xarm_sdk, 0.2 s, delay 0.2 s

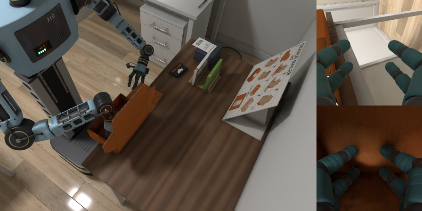R 434 -46 822, 20 0 -98, -3 100 0, 29, tips 19 -23 131, 19 23 131, -19 23 131, -19 -23 131. L 287 247 742, 24 -89 -39, -1 40 -92, 50, tips 18 33 131, 19 -33 131, -19 -33 131, -19 33 131. Base. Camera 819 -337 1776, -29 46 -84, 83 56 1
right.set_servo_cartesian([434.4, -46.4, 821.7, -179.7, 11.7, -178.2])
right.set_gripper_position(223)
right.move_thumb(18.5, -23.0, 130.9)
right.move_index(18.6, 22.5, 130.6)
right.move_middle(-18.6, 22.7, 130.9)
right.move_ring(-18.6, -22.8, 131.0)
left.set_servo_cartesian([286.8, 246.6, 742.3, -112.8, 4.9, -167.2])
left.set_gripper_position(384)
left.move_thumb(18.3, 33.3, 130.9)
left.move_index(18.6, -33.4, 131.1)
left.move_middle(-18.6, -32.8, 131.1)
left.move_ring(-18.6, 32.9, 131.1)
base.move(0.0, 0.0, 0.0)

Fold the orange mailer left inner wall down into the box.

right.set_servo_cartesian([434.4, -47.2, 813.7, -180.0, 12.0, -178.2])
right.set_gripper_position(238)
right.move_thumb(18.5, -23.0, 131.7)
right.move_index(18.6, 24.6, 132.6)
right.move_middle(-18.6, 22.4, 130.9)
right.move_ring(-18.6, -22.7, 131.0)
left.set_servo_cartesian([310.5, 251.4, 775.9, -114.0, 4.5, -168.1])
left.set_gripper_position(386)
left.move_thumb(18.3, 33.1, 130.9)
left.move_index(18.6, -34.0, 131.0)
left.move_middle(-18.6, -33.3, 130.7)
left.move_ring(-18.6, 33.0, 130.7)
base.move(0.1, -0.1, 0.0)
